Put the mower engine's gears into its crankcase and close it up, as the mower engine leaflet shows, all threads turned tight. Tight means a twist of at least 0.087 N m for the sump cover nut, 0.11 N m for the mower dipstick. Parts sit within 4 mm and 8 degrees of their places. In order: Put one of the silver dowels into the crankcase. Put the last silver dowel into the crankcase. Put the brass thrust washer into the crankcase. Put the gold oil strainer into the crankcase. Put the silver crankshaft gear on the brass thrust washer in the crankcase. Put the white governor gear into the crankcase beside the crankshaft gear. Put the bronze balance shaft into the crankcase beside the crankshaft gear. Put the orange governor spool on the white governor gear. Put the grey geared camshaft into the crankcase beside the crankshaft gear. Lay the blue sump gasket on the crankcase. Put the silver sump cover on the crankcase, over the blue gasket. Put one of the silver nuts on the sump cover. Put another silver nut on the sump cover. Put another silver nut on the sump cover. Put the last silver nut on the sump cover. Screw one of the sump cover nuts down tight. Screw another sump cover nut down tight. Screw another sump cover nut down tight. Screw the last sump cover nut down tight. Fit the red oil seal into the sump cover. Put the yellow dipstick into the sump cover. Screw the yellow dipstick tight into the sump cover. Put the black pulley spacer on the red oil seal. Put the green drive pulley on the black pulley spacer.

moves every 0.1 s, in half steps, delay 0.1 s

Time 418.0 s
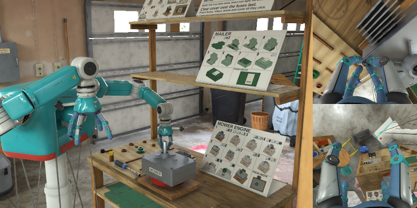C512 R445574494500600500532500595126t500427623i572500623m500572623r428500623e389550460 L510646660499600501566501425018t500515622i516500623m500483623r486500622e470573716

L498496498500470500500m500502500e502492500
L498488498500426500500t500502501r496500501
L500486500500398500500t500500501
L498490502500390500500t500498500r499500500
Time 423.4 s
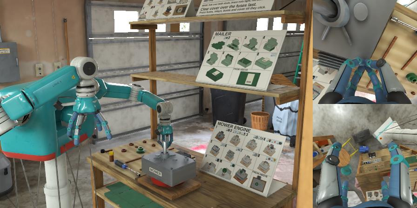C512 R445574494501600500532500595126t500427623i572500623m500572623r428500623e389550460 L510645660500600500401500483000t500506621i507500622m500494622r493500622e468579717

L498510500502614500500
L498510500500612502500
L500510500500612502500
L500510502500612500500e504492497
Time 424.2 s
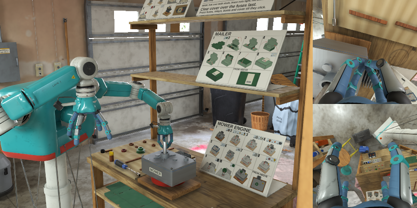C512 R445574494501600500532500595126t500427623i572500623m500572623r428500623e389550460 L510645659500600500494500600000t500506621i507500622m500494621r493500622e469575717

L500510502500612500500
L500510502500612500500
L500510502502612500500
L502510500502614500500
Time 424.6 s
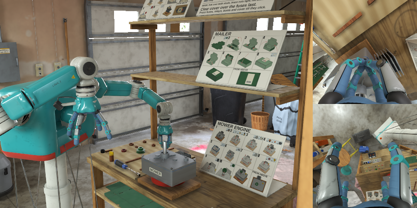C512 R445574494501600500532500595126t500427623i572500623m500572623r428500623e389550460 L510645660499600500571500571000t500506621i507500622m500494621r493500622e470574717

L502510500500614500500
L502510500500612500500
L502510500500612500500
L502510500500612500500e504494497
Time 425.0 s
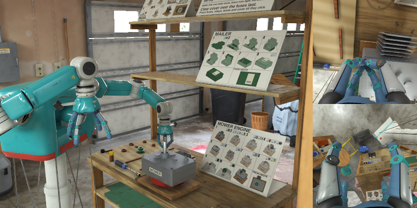C512 R445574494501600500532500595126t500427623i572500623m500572623r428500623e389550460 L510645660499600501600501494000t500506621i507500622m500494622r493500622e470573716

L502510500500612500500e504494497
L502510500500584500500e502502498
L502510498500540500500e502502498
hold
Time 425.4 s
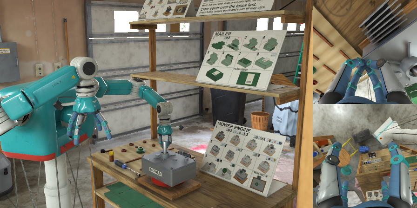C512 R445574494501600500532500595126t500427623i572500623m500572623r428500623e389550460 L510645660500600501569501427000t500506621i507500622m500494622r493500622e470571716

hold
Lt500493496i486500492m500513492r515500491
Lt500498498i492500495m500507495r508500494
Lt500505501i503500500m500497500r498500499
Lt500510502i509500501m500490501r491500501
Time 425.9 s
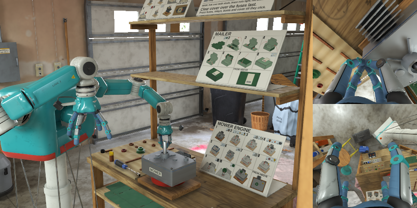C512 R445574494501600500532500595126t500427623i572500623m500572623r428500623e389550460 L510645660500600501565501424000t500506621i507500622m500494622r493500622e471571716

Lt500510503i510500502m500490502
Li511500503m500489503r491500502
L498504502i505500501m500491503r495500501
Li501500500m500497501
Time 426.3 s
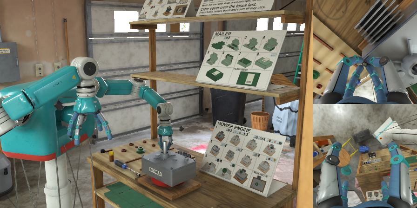C512 R445574494500600500532500595126t500427623i572500623m500572623r428500623e389550460 L510646659500600501565501424016t500515622i516500623m500485622r486500622e471571716

L498500502500488500500t500503501r496500501
L498494502500448500500m500502500
L500488502500410500500t500503501
L500488500500392500500t500501500r499500500
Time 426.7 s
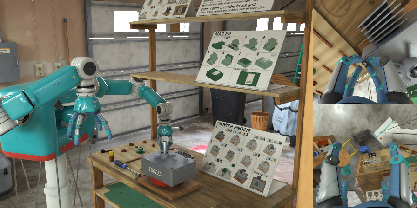C512 R445574494500600500532500595126t500427623i572500623m500572623r428500623e389550460 L510646660500600501577501436021t500517623i517500623m500482623r483500623e470571716

L498494500498388500500r501500500
L498496500498388500500t500499500
L498498500500388500500t500499500
L498498500500390500500
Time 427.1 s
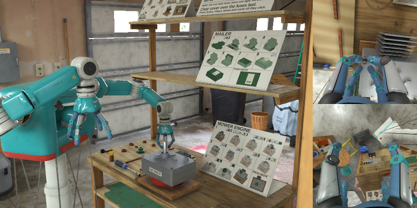C512 R445574494500600500532500595126t500427623i572500623m500572623r428500623e389550460 L510645660499600500599501514021t500518623i517500623m500483623r482500623e470572717

L498498500500388502500e500500500
L498498500500388500500
L500496500500390500500
L498498500500388500500
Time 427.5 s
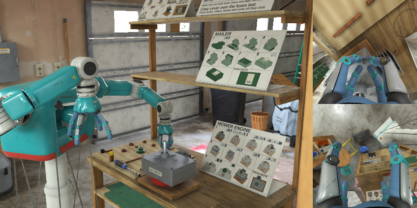C512 R445574494500600500532500595126t500427623i572500623m500572623r428500623e389550460 L510645660500600500556500583020t500517623i517500623m500483623r483500623e470573717

L498498500500390500500
L498498500498390500500
L498496500498388500500
L498498500500388500500
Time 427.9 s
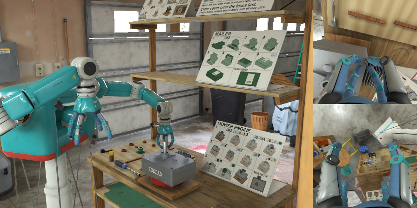C512 R445574494500600500532500595126t500427623i572500623m500572623r428500623e389550460 L510645660499600500476500597020t500517623i517500623m500483623r483500623e469575717

L500498500500390500500
L500498502500390500500e500502500
L498496500500388500500
L498496500498388500500
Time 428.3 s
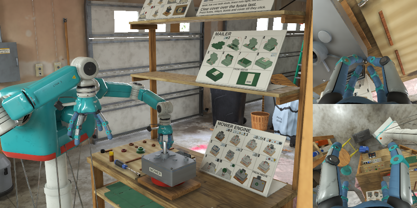C512 R445574494500600500532500595126t500427623i572500623m500572623r428500623e389550460 L510645660499600501412499547020t500517623i517500623m500483623r483500623e469577717

L498498500498390500500
L498498500500388500500
L498498500500388500500
L498498500500390500500
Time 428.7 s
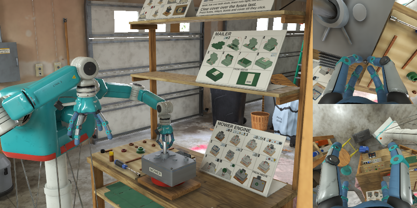C512 R445574494500600500532500595126t500427623i572500623m500572623r428500623e389550460 L510645660499600500406500465020t500517623i517500623m500483623r483500623e468579717

L500498500500388500500e498504500
L498498502500388500500
L498498500498390500500
L498502500498388500500
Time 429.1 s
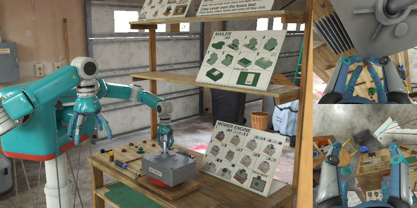C512 R445574494500600500532500595126t500427623i572500623m500572623r428500623e389550460 L510645660499600501463500407020t500517623i517500623m500483623r483500623e468580717

L498504500500398500500
L498502500500440500500
L500498500500480500500
hold
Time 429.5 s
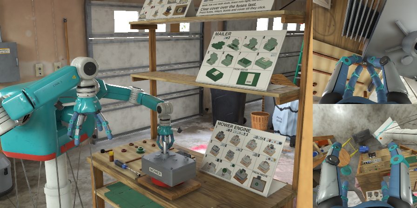C512 R445574494500600500532500595126t500427623i572500623m500572623r428500623e389550460 L510646660499600500530500405020t500517623i517500623m500483623r483500623e467583717

L498498500
Lt500495500i495500500m500505500r505500500
hold
Lt500495500i495500500m500506500r505500500
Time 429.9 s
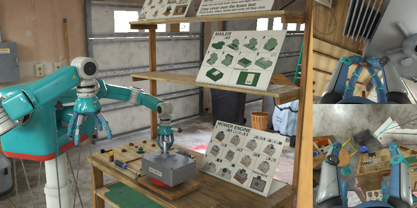C512 R445574494500600500532500595126t500427623i572500623m500572623r428500623e389550460 L510646660499600500531501405016t500515623i515500623m500485624r484500623e467583717

Lt500495500i495500500m500506500r506500500
Lt500495500i495500500m500506500r505500500
Lt500495500i495500500m500501499r506500500
Lt500500499i494500500r501500499
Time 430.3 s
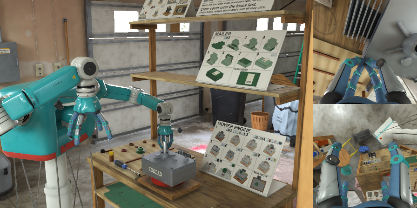C512 R445574494500600500532500595126t500427623i572500623m500572623r428500623e389550460 L510646660499600500531501405008t500510624i510500624m500489625r489500624e467583717

Lt500496498i496500498m500507497r505500497
Lt500492495i490500493m500514493r512500493
Lt500488494i485500490m500519491r517500491
L498498500500510500500t500490495i488500492m500516492r515500492
L498504500502552500500t500496498i495500497m500510495r507500496
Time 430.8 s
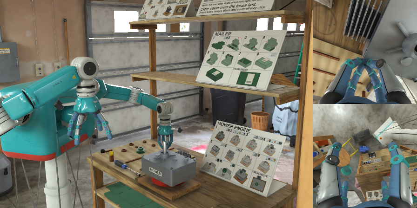C512 R445574494500600500532500595126t500427623i572500623m500572623r428500623e389550460 L510645660499600500531500405001t500507622i506500621m500492623r492500622e467583717

L498508500502592500500t500496497i493500496m500510494r509500495
L498510500500608500500t500495497i492500496m500511494r510500495
L498510500500612500500t500493497i490500495m500512493r511500494e504490499
L498510500500612502500t500492496i489500494m500514492r513500493e504490499
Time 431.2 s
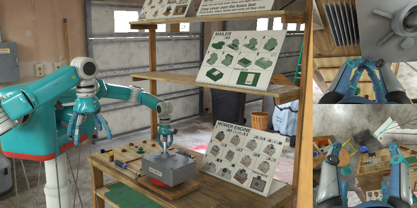C512 R445574494501600500532500595126t500427623i572500623m500572623r428500623e389550460 L510645660500600501475501403000t500506622i506500622m500493623r492500622e468582717

L498510500500614502500i488500493m500515491r514500492e504490499
L498512502500612502500t500491495i487500492m500516490r515500491
L498512502502612500500i486500492
L498512502502612500500t500497502i500500502m500499501r499500501
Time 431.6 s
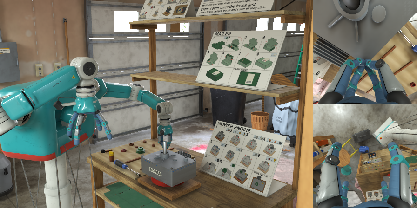C512 R445574494501600500532500595126t500427623i572500623m500572623r428500623e389550460 L510645659500600500411500454000t500506622i506500622m500493623r493500622e468578717

L498512502500612502500i503500502
L500512502500612502500t500498501i502500501m500501500
L501514504502612502500t500496497i491500496m500510496r509500496
L501516506502612500500t500491494i484500491m500516491r517500491
